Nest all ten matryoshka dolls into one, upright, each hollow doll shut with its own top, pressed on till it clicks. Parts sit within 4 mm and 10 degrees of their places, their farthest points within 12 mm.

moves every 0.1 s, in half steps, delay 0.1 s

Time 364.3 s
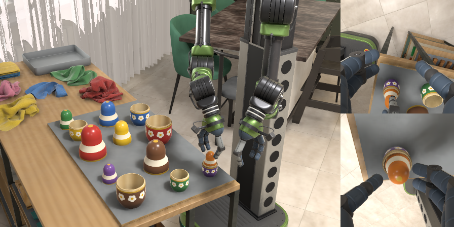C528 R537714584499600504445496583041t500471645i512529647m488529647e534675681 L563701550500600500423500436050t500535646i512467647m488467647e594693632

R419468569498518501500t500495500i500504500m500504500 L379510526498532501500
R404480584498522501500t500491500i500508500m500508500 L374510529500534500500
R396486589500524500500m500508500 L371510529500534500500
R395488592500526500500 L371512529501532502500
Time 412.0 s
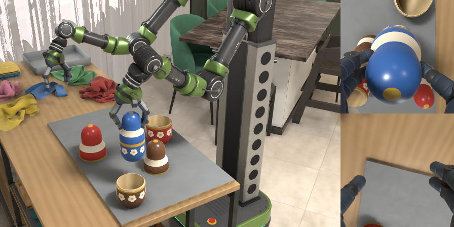C528 R373701702500600500561500579089t500446646i512553647m488553647e462670743 L467681569502600501404502472056t500534644i512461646m488461646e536670627

L503500379498484501500
L503506394498488501500
L502514422498490501500
L502522448
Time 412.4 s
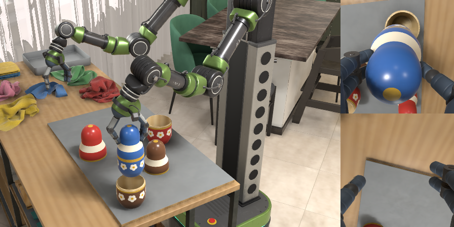C528 R373701702500600500561500579089t500446646i512553647m488553647e462670744 L467682548502600502407503464056t500534644i512461646m488461646e534661616

L501518476
hold
hold
hold
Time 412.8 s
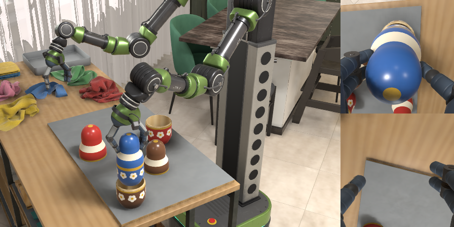C528 R373701702500600500561500579089t500446646i512553647m488553647e462670744 L467686543502600501407502462056t500534644i512461646m488461646e534658613

hold
hold
hold
L500496504
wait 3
L499512503
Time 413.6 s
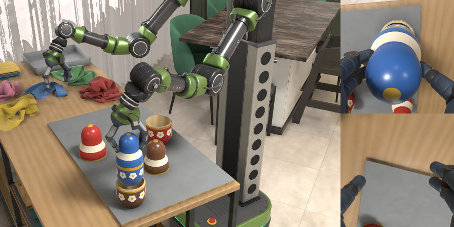C528 R373701702500600500561500579089t500446646i512553647m488553647e462670743 L467686544502600501407502462056t500534644i512461646m488461646e534658613

L499532503503500501500
L499554503
L501570502
L501576502
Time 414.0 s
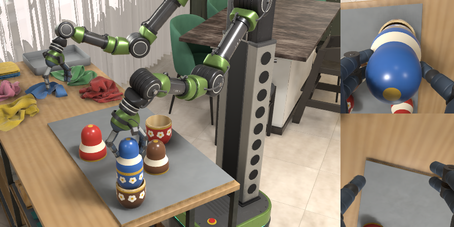C528 R373701702500600500561500579089t500446646i512553647m488553647e462670743 L466692544502600502407502462056t500534644i512461646m488461646e534659614

L502576503
L502564503
L502550503t500478494i500521496m500521496
L502530503t500492499i500507500m500507500
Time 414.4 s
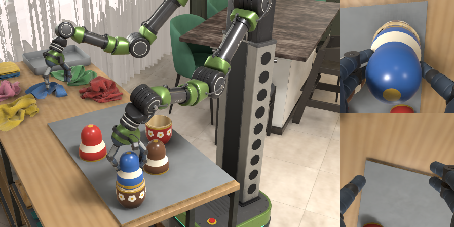C528 R373701702500600500561500579089t500446646i512553647m488553647e462670743 L466705544502600502407503462056t500534644i512461646m488461646e536662616

L501514502t500501500i500499500m500499500
L501502502t500502500i500498500m500498500
L501494502t500503500i500497500m500497500
L503490501t500504500i500497500m500497500
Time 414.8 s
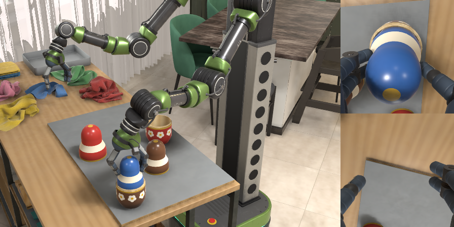C528 R373701702500600500561500579089t500446646i512553647m488553647e462670743 L466707544502600502407502462061t500537644i512459646m488459646e536662616

L501484502t500510501i500494500m500494500
L504470507t500508501i500496500m500496500
L504454514i500499500m500498500
L506448527500502500500
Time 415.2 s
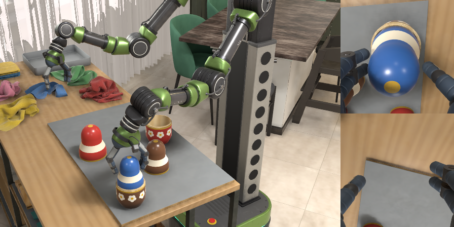C528 R373701702500600500561500579089t500446646i512553647m488553647e462670744 L466705544501600502407502462073t500544645i512454647m488455647e536662616

L504452543500504500500m500501500
L501466561500508500500
L499478579500510500500t500504501i500496500m500497500
L496492598498512501500
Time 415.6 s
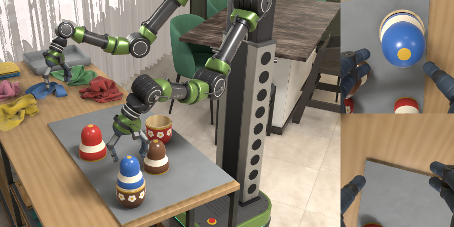C528 R373701702500600500561500579089t500446646i512553647m488553647e462670744 L467697551501600502406502465074t500546645i512455647m488455647e537665619

L501504612498514501500
L515516619500514500500
L534522619500512500500
L556526609500510500500
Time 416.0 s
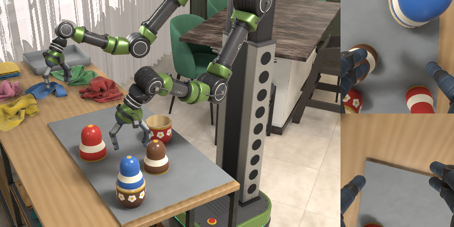C528 R373701702500600500561500579089t500446646i512553647m488553647e462670743 L467698570501600500404501472081t500550646i512451647m488452647e540674629

L576526599
L582526585
L579522575501502502500
L564518561
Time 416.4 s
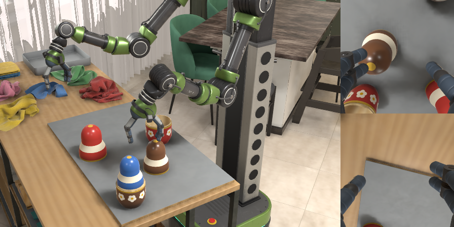C528 R373701702500600500561500579089t500446646i512553647m488553647e462670743 L479703586500600500403500475081t500550646i512451647m488452647e551684642

L548514548
L527508530502502499500
L513504516
hold
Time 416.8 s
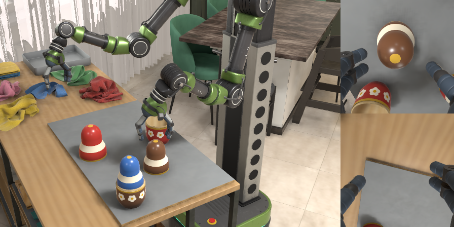C528 R373701702500600500561500579089t500446646i512553647m488553647e462670743 L486705594500600500403500476081t500550646i512451647m488452647e559689650

hold
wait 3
L502500499
L503500498
hold
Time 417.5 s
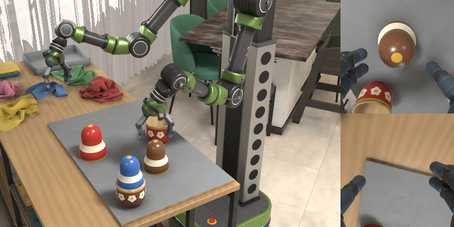C528 R373701702500600500561500579089t500446646i512553647m488553647e462670743 L486705594500600501403500477081t500550646i512451647m488452647e559689651

hold
hold
R512498485500498500500 L501520502
R525498465500494500500 L501544502498500501500
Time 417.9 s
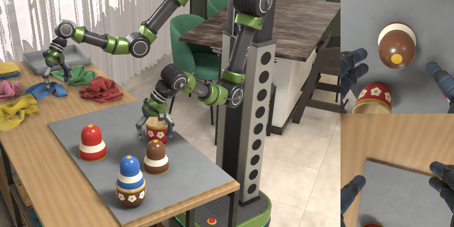C528 R373701702500600500561500579089t500446646i512553647m488553647e462670743 L487705594500600501403500477081t500550646i512451647m488452647e559689651

R540500436500492500500 L503572501
R553500416500490500500 L503584501
R561498399500488500500 L503578501
R569498389500486500500 L503562501t500497500i500504500m500504500
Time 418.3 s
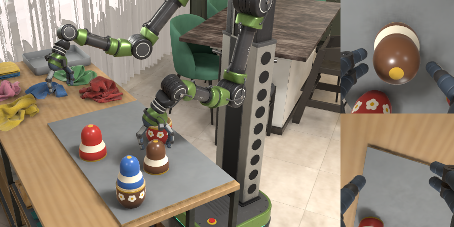C528 R378701693500600500558500581089t500446646i512553647m488553647e465671740 L487715594500600500403500477081t500550646i512451647m488452647e562690653

R571500385500486500500 L504538502t500496500i500505500m500505500
R573502384498486501500 L503520501i500505500m500505500
R571500382498486501500 L501506502t500496500i500505500m500505500
R571500382500486500500 L501502502t500496500i500505500m500505500
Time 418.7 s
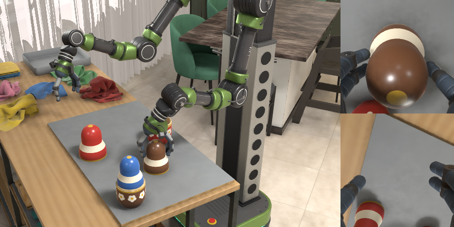C528 R391701672500600500550500586089t500446646i512553647m488553647e469672732 L487724593500600500403500477074t500546646i512455647m488456647e564691655

R570500383500488500500 L501502502t500496500i500505500m500505500
R571500385500488500500 Lt500496500i500505500m500501500
R573500384498488501500 L501498502t500499500i500501500
R573500384498488501500 L501488502t500488498i500509499m500510499
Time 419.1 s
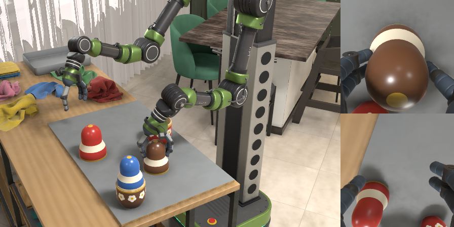C528 R403701652500600500544500590089t500446646i512553647m488553647e473670723 L487724594500600500403500477068t500544646i512459647m488458647e564691656

R571500382498488501500 L500466500t500475495i500519497m500520497
R571500385500488500500 L501440497t500467491i500526495m500526495
R567500390500488500500 L497416492500498500500m500526495
R562498400499490498500 L496402486t500468491i500528494m500529494
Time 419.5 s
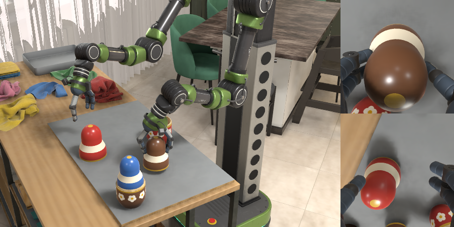C528 R415702631500600501537500593089t500446646i512553647m488553647e476665713 L487718593500600500403500477064t500540645i512460646m488459646e563691655

R549498418 L491398479500496500500t500469492
R539498439498496501500 L489398472
R523498466498496501500 L486404464500496500500
L483410456500494500500
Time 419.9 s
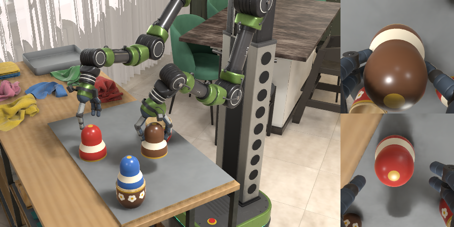C528 R423702617500600501534500594089t500446646i512553647m488553647e478659704 L485702589500600500403500475064t500540645i512460646m488459646e557688648

R504498500 L481416448500494500500
L476422441499494498500
L473428432499494498500
L469434422500492500500
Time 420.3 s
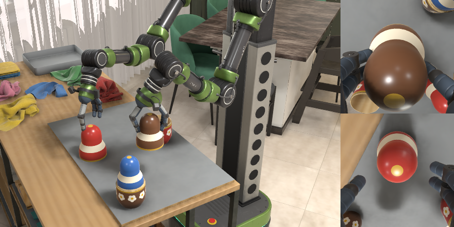C528 R424702616500600500533500595089t500446646i512553647m488553647e479658703 L481688580500600500404500472064t500540645i512460646m488459646e549682638

L466440410500490500500
L462446401500490500500
L459452396498490501500
L458460394498492501500
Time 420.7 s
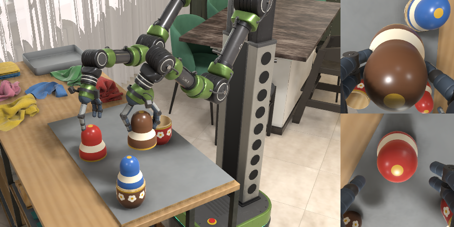C528 R424702616500600500533500595089t500446646i512553647m488553647e479659704 L475678564501600501406501467064t500540645i512460646m488459646e540672625

L461470404498492501500
L467482416
L478500440498496501500
L486514464
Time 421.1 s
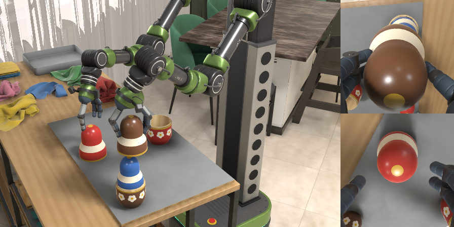C528 R424702616500600500533500595089t500446646i512553647m488553647e479659704 L469674547501600501407501463064t500540645i512460646m488459646e534659614

L493516485
L498510497
hold
hold
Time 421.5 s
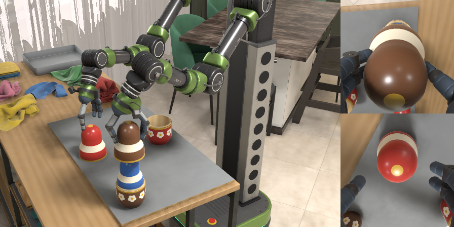C528 R424702616500600500533500595089t500446646i512553647m488553647e479659704 L468676544500600500408500462064t500540645i512460646m488459646e533656612

R499498503
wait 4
R500498507 L499496506
hold
hold
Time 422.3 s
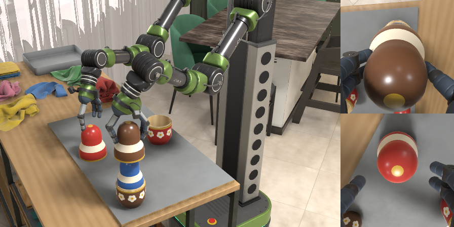C528 R424702616500600500533500595089t500446646i512553647m488553647e479659704 L467677544500600500407500462064t500540645i512460646m488459646e533656612

L500496504
hold
hold
L501518502
L501540502503500501500
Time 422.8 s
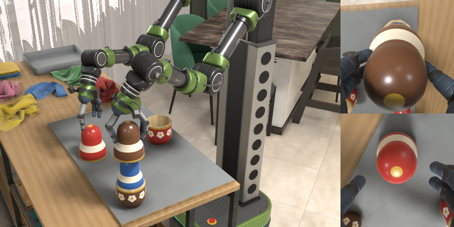C528 R423702617500600500533500595089t500446646i512553647m488553647e479659704 L467677544500600500407500462064t500540645i512460646m488459646e533656612

L501568502
L501584502
L501592502
L502592503
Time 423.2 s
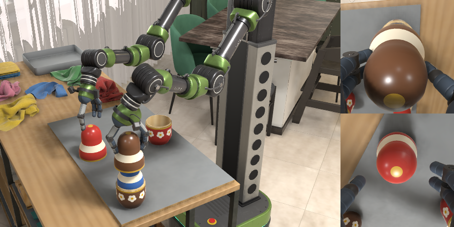C528 R423702617500600500533500595089t500446646i512553647m488553647e479659704 L467688544500600502407501462064t500540645i512460646m488459646e535659614

L502580503
L502564503
L502546503
L501532502
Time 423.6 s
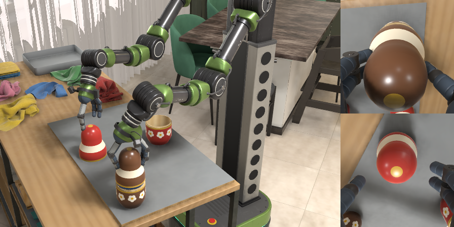C528 R423702617500600500533500595089t500446646i512553647m488553647e479659704 L467701544500600502407501462064t500540645i512460646m488459646e537662616

L502526503
L500526504
L502532503
L502538503
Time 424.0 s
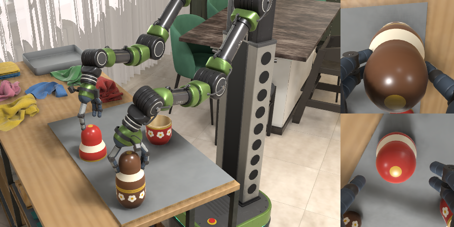C528 R424702617500600500533500594089t500446646i512553647m488553647e479659704 L467705544500600501408500462064t500540645i512460646m488459646e537663616

L502540503t500468491i500527495m500527495
L501536502
L502522503
L504506507502500499500
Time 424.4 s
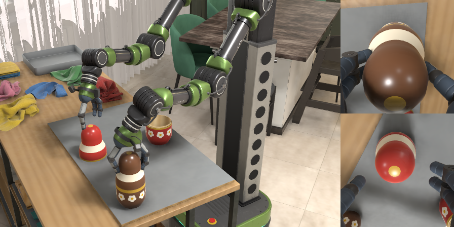C528 R424702617500600500533500595089t500446646i512553647m488553647e479658704 L467705544500600500408500462063t500540644i512460646m488459646e537662616

L508492523
L512480547500502500500
L519468581500506500500
L525458608500508500500
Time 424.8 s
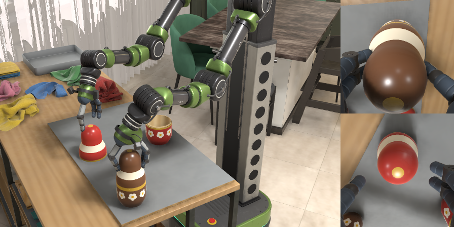C528 R423703616500600500533500595089t500446646i512553647m488553647e479659704 L468704547500600501407501462064t500540644i512459646m488459646e538665618

L526448624500510500500
R502496506 L525448631500510500500
L527450633502512499500
L525452631502514499500
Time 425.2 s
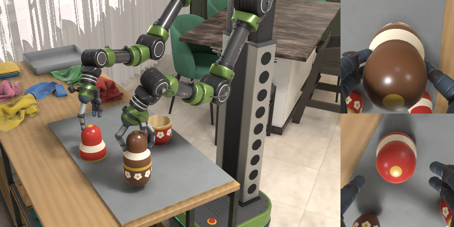C528 R424702617500600500533500595089t500446646i512553647m488553647e479659704 L472697567500600500405500468064t500540644i512459646m488459646e542675629

L527452633502514499500
L526452636500516500500
L528452635500516500500
L528452635500518500500
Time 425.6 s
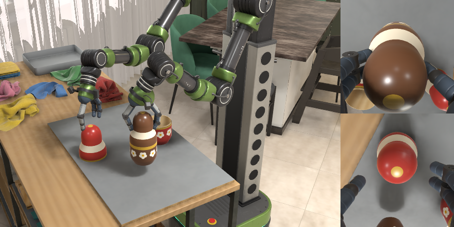C528 R423702616500600500533500595089t500446646i512553647m488553647e479659704 L476691586500600501403500475064t500540644i512459646m488459646e546682640

L528452635499518503500
L528452635499520503500
L528452635498522504500
L528452635499524506500
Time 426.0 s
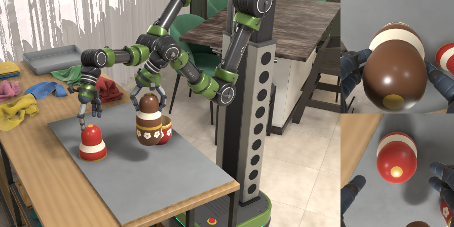C528 R423702617500600500533500595089t500446646i512553647m488553647e479659704 L481683611499600499401499486064t500540644i512459646m488459646e550686649

L527454633500526504500
L526460628501526502500
L523474616502524499500
L519492600502522496500
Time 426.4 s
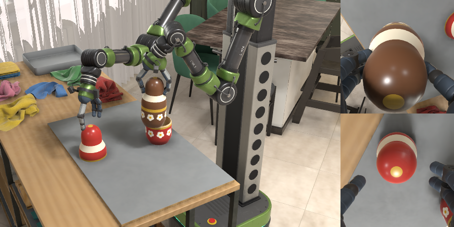C528 R423702617500600500533500595089t500446646i512553647m488553647e479659704 L485676632496600499400497501064t500540644i512459646m488459646e552688656

L513512572503516493500
L508526545505512492500
L505522523503506493500
L504512509
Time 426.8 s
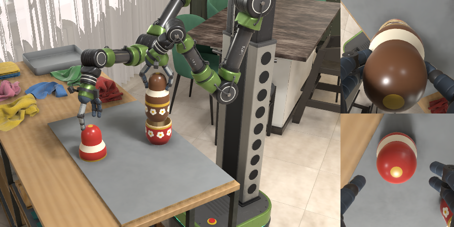C528 R423702617500600500533500595089t500446646i512553647m488553647e479659704 L487678644500600500401500510064t500540644i512459646m488459646e555690661

hold
hold
hold
R502522503 L501516502
R501548502 L501536502
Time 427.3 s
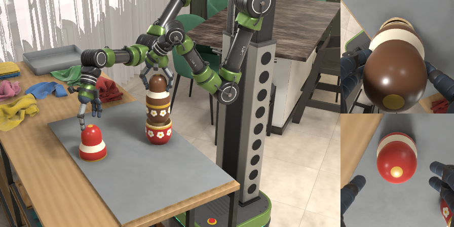C528 R423702617500600500533500595089t500446646i512553647m488553647e479659704 L487680644501600501401501511064t500540644i512459646m488459646e556690662

R501578502 L501562502
R501590502 L501576502
R502586503 L501584502
R502570503t500504500i500497500m500496500 L502584503
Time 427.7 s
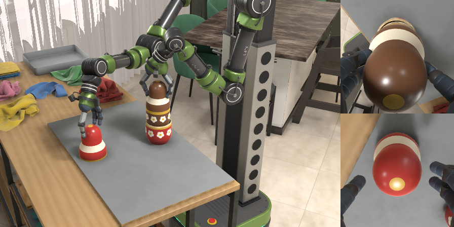C528 R423713616500600500533500595089t500446646i512553647m488553647e479659704 L487688644501600501401501511064t500540644i512459646m488459646e563692664

R502542503t500505500i500496500m500495500 L502570503
R501520502i500496500 L502556503t500476496i500521497m500522497
R501506502t500505500i500496500m500495500 L501534502t500492499i500507499m500507499
R501502502t500505500i500496500m500495500 L501518502t500501500i500499500m500499500
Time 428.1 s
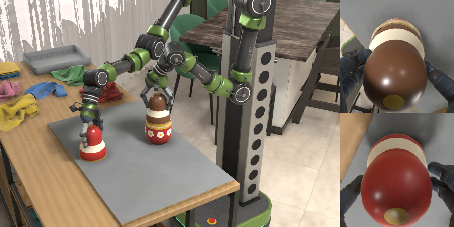C528 R423722617500600500533500595083t500449646i512550647m488549647e479659704 L487700644501600501401501511064t500540644i512459646m488459646e572693667

R502502503t500505500i500496500m500495500 L501502502t500502500i500498500m500498500
Rt500499500i500495500m500495500 L501496502t500503500i500497500m500497500
R502496503t500499500i500495500m500501500 L501492502t500503500i500496500m500496500
R502488503t500506500i500497500m500496500 L501484502t500508500i500493500m500493500
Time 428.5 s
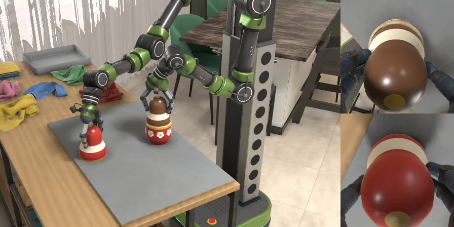C528 R423723616500600500533500595076t500453646i512546647m488545647e479659704 L487704644501600501401501511069t500543644i512457646m488456646e573693668

R504466502t500520498i500489499m500487499 L503466498t500507501i500495500m500495500
R508444505t500532494i500480497m500477497 L506448491500498500500t500505501m500498500
R514420507500498500500t500534492i500475496m500474496 L513436480500494500500
R525406513500496500500t500534492i500472495m500471495 L519434466499492498500
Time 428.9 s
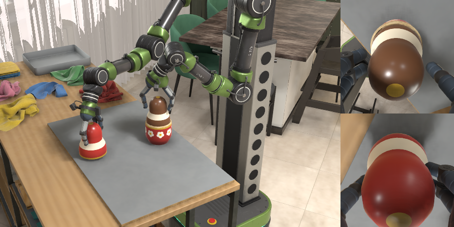C528 R424719617500600500533500594072t500455645i512545647m488545647e479660704 L488699644501600501401501511082t500550645i512451646m488451646e570693667

R537398517500494500500 L524438453500488500500
R550398522500492500500 L530444443500486500500
R563400528500490500500 L537452428500482500500
R574404533502488499500 L543456412497480499500
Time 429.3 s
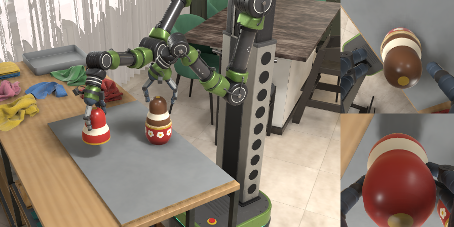C528 R429703619500600499530501595071t500456645i512545647m488545647e482663706 L491689636501600501400501504082t500550645i512451646m488451646e565692663

R583410537502486499500 L550464401497476499500
R590416539502484499500 L552470393498474501500
R597424542502482499500 L553476394498474501500
R600430545502482499500 L548478402498476501500
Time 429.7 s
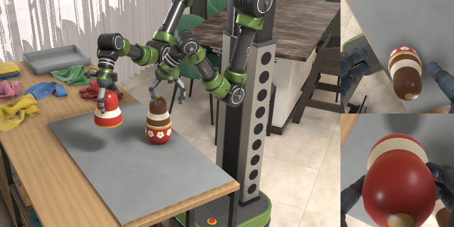C528 R442687624499600499523501597071t500456645i512545647m488545647e487668709 L499682620500600501400500491082t500550645i512451646m488451646e562691657

R604434547502480499500 L540482422497482499500
R607438547502480499500 L530486440497486499500
R611442550502478499500 L519492466
R611446550501476497500
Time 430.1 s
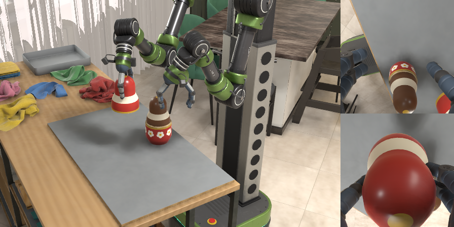C528 R459676632499600500512500599071t500456645i512545647m488545647e493672711 L506679605500600500402500479082t500550645i512451646m488451646e561689650

R610450548501476497500
R604456547502476499500
R592472543502478499500
R577490534502482499500
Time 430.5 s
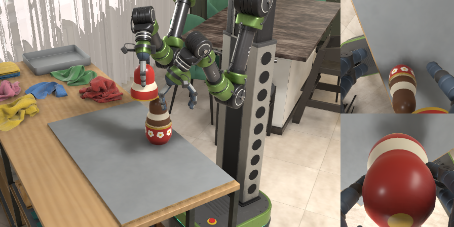C528 R475668639500600499500501600071t500456645i512545647m488545647e499675712 L507679603500600500402500478082t500550645i512451646m488451646e561689649

R554514525502486499500
R534526516 L499498503
R518524510
R508512505499498498500
